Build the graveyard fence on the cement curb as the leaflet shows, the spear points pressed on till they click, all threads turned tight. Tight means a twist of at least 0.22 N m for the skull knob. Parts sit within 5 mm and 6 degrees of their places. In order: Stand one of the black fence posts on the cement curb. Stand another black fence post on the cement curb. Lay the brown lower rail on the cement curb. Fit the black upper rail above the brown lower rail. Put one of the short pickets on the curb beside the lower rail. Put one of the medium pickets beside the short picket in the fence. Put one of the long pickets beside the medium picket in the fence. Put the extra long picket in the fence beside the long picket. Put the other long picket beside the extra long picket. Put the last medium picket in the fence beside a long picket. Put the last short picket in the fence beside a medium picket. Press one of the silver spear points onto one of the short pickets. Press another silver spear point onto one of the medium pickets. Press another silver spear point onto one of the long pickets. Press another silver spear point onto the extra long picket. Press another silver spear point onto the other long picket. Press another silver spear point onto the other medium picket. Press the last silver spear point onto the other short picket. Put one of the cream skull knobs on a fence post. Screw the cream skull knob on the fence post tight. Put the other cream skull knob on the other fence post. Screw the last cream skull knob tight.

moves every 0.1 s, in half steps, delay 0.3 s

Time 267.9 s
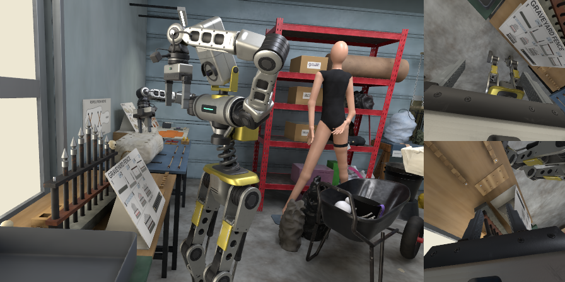C510 R413558608515595474593477470045e462511665 L472513465500600500445500584110e539470441

hold
hold
hold
hold
hold
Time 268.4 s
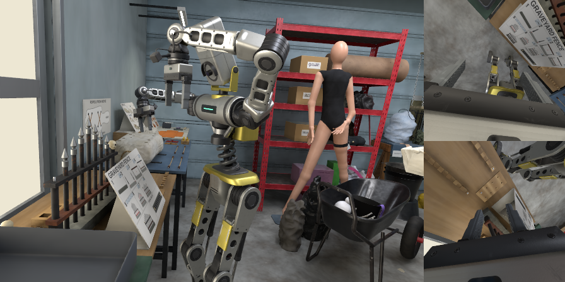C510 R413557612520595475589472464045e462510665 L472513465500600500445500584110e539470441

R498502500
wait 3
B500500499
B500500495
B500500490
B500500485
B500500479
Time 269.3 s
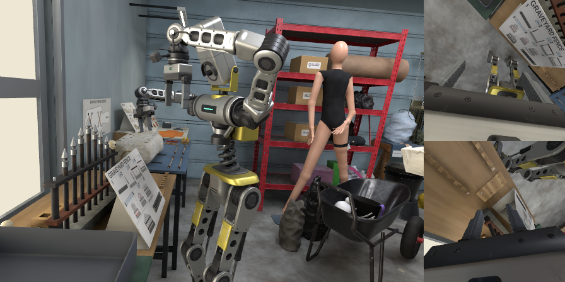C510 R413557612520595475589472464045e462510665 L471513465500600500446500584110e539470441

B500500474
R500500502 B500500469
B500500464
B500500459
L498500502 B500500455
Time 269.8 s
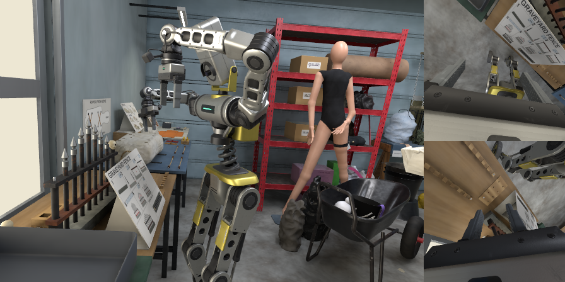C510 R418557620518595474586472458045e470510669 L465513469500600500452500588110e531470440

B500500451
B500500446
R502500500 B500500442
B500500438
B500500435
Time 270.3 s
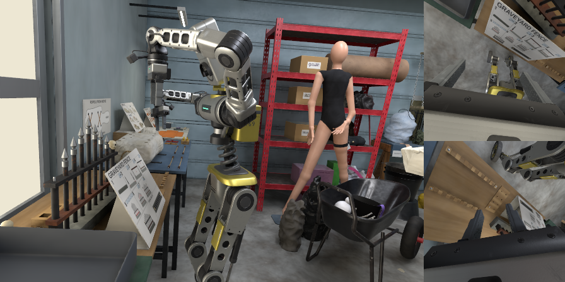C510 R431557637513595471578472443045e489510676 L451513480500600500468500595110e512470440

B500500432
B500500429
B500500426
B500500423
B500500421
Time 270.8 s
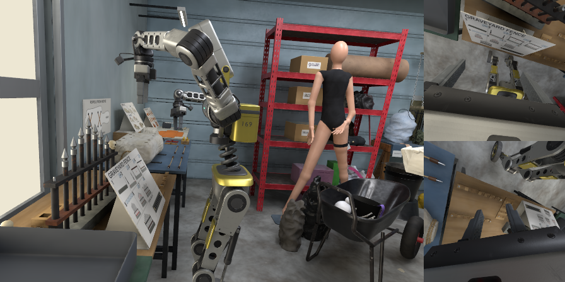C510 R455557656506595469561472426045e520510680 L435513500500600500492500600110e485470446

B500500419
B500500418
B500500417
R502500500 B500500416
B500500415
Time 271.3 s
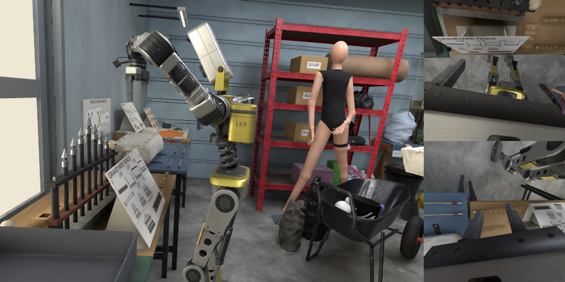C510 R489557672496595468536472411045e557510674 L423513528500600500522500597110e455470461

B500500415
B500500416
B500500416
B500500417
B500500418
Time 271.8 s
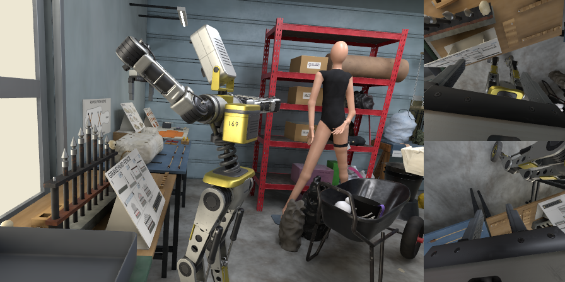C510 R528557676486595471506472404045e594510656 L420513561500600500552500585110e429470487

B500500419
B500500421
B500500423
B500500426
B500500428
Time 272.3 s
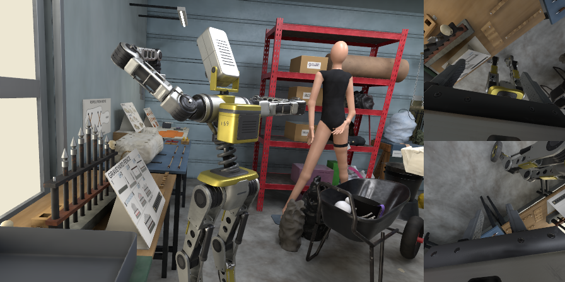C510 R563557668479595477478472406045e623510628 L426513589500600500574500567110e413470519

B500500431
B500500435
R500498502 B500500439
B500500442
B500500445
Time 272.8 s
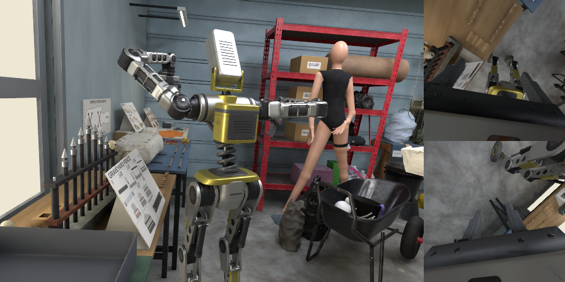C510 R596557650472595484451472418045e639510596 L442513616500600500591500541110e408470551

B500500450
R498502500 B500500455
B500500459
B500500464
B500500469
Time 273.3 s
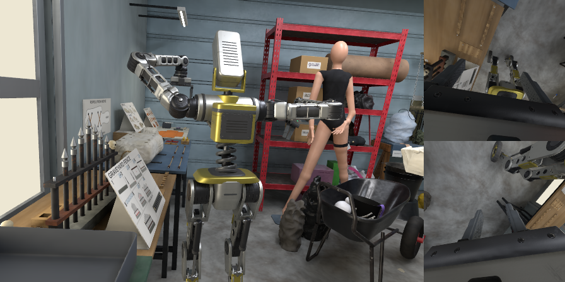C510 R615557632470595490435472430045e646510570 L457513631500600500598500521110e410470575

B500500474
L498500500 B500500479
B500500484
R500498502 L498500498 B500500489
B500500495
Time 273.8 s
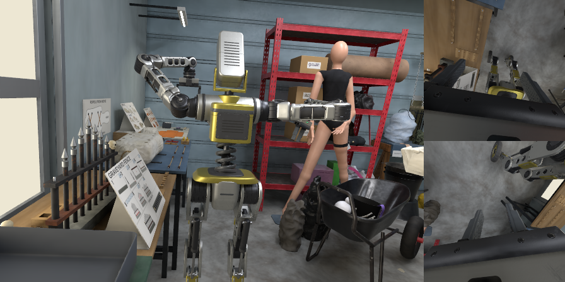C510 R623557620469595494427472438045e647510553 L467513639500600500600500509110e414470590

B497500499
B489500500
B479500500
R500500496 B469500500
B459500500
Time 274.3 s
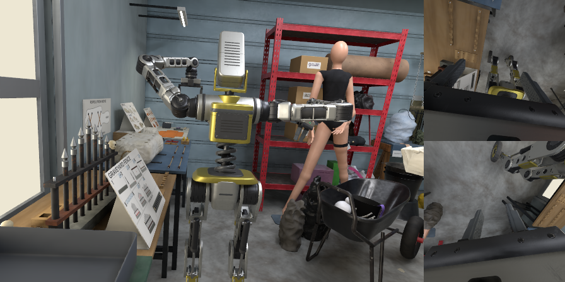C510 R625557617469595495425472440045e647510548 L469513639500600500600500506110e415470593

B451500500
B444500500
B439500500
B436500499
B434500499
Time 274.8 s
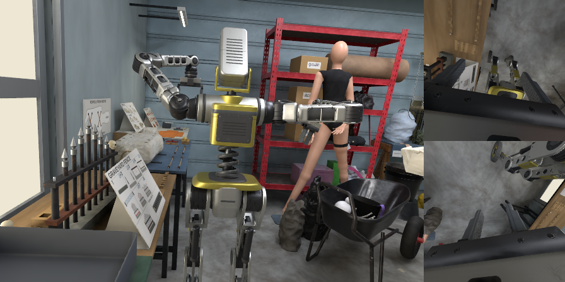C510 R626557596469595495425472440045e648510530 L470513618500600500600500506110e416470575

B434500500
B436500500
B439500500
B443500500
B450500500
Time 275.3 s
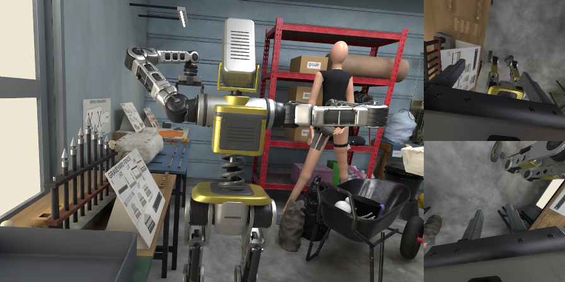C510 R629557560469595495425472440045e650510494 L472513582500600500600500506110e418470539

B458500500
B467500500
B476500500
B486500500
B496500502
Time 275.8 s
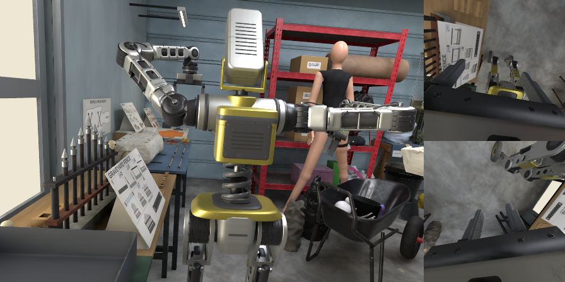C510 R630557531469595495425472440045e652510465 L474513554500600500600500506110e420470509

B501500511
B501500525
R498500500 L498500500 B500500539
R498498500 B499500551
B499500561
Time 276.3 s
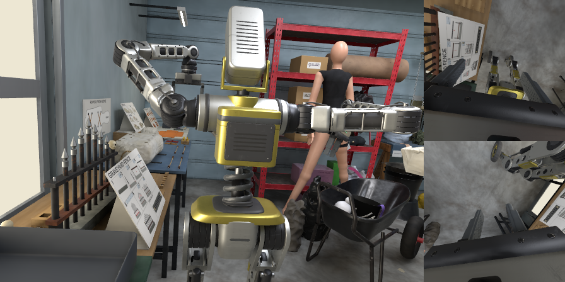C510 R629557530469595494426472439045e652510460 L472513548500600500600500508110e419470501

B499500568
B500500571
L498500498 B500500571
B500500569
B500500563
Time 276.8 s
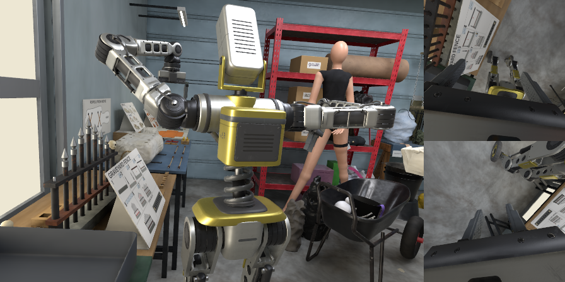C510 R612557550471595487442472424045e650510486 L455513534500600500595500530110e414470479

B500500554
B500500542
L502500502 B500500529
B500500515
R502500498 L502500502
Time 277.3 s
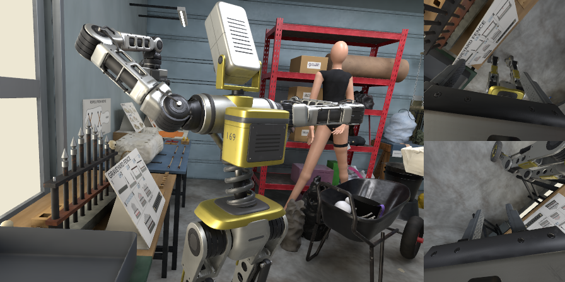C510 R588557568475595481461472412045e641510516 L439513515500600500586500552110e413471450

hold
hold
hold
hold
R500504500 L500504500
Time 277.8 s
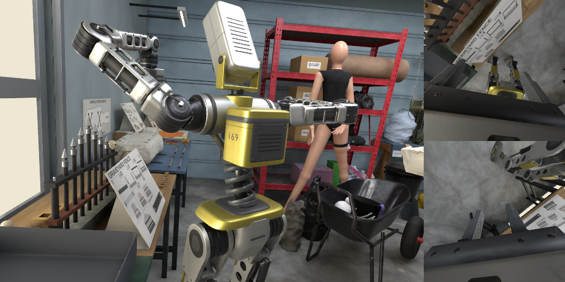C510 R584557570475595480465472411045e638510522 L438513512500600500584500555110e414470444

R500516500e500516500 L500516500e500516500
R500532500e500534500 L500532500e500532500
R500542500e500540500 L500542500e500542500
R500550500e500540500 L500550500e498546500
R500550500e500542500 L500550500e498546500
R500544500e500542500 L500544500e500542500
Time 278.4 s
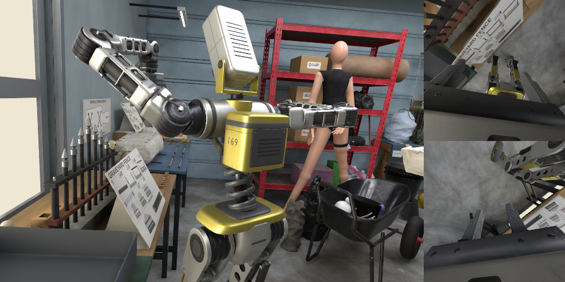C510 R584562570475595480465472411045e638513521 L438518512500600500584500555110e414474444

R500542500e500542500 L500540500e500542500
R500542500e500542500 L500540500e500542500
R500542500e500542500 L500542500e500542500
R500540500e500542500 L500540500e500540500
R500536500e500540500 L500538500e500540500
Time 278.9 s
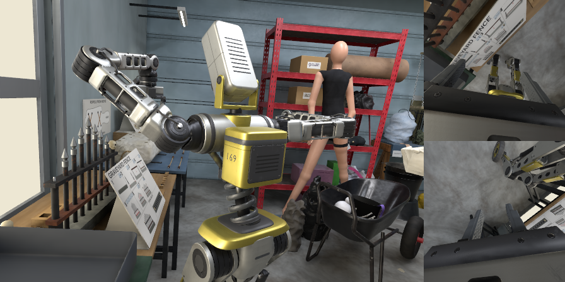C510 R584575570475595480465472411045e638525521 L438531512500600500584500555110e414486444

R500528500e500542500 L500528500e502536500
R500514500e500528500 L500514500e504522500
hold
hold
R500502500
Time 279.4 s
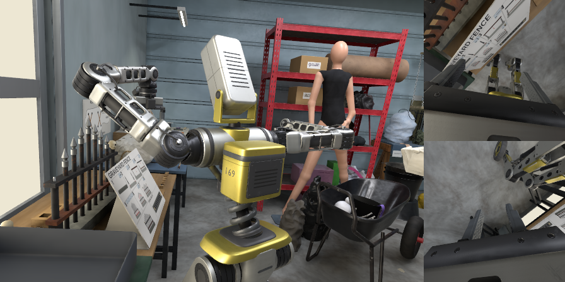C510 R584584570475595480465472411045e638537521 L438541512500600500584500555110e414497444

hold
L498502500500500500460
L488490503502500500460
L474472506504500502466
L456458503504500504500
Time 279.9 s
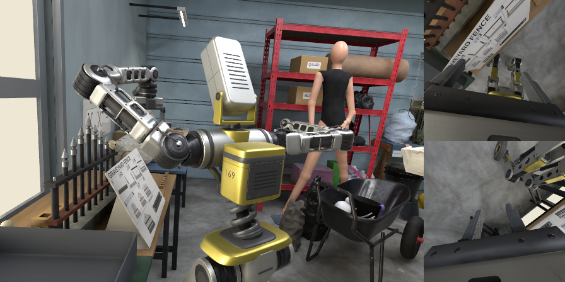C510 R584584570475595480465472411045e638538522 L438541512500600500584500555107e414498444

L442452499506500504500
L428454490508500504500
L417456477510502507500e492510465
L412462467512502507500e491514457
L410470461511500509500e489522455
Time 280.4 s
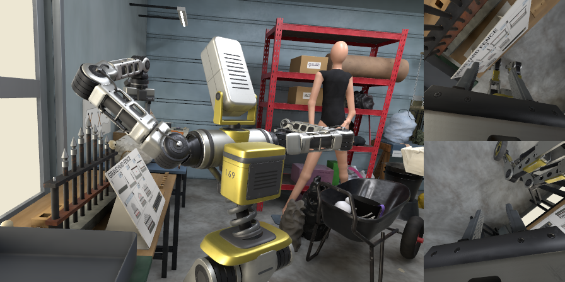C510 R584584570475595480465472411045e638538522 L427531512497600504584500555058e414498443

L408480456511500509500e487528455
L411486453511502509500e487532455
L411492451511502509500e489536455
L413498449511500509500e489538457
L413506447511500509500e491540457
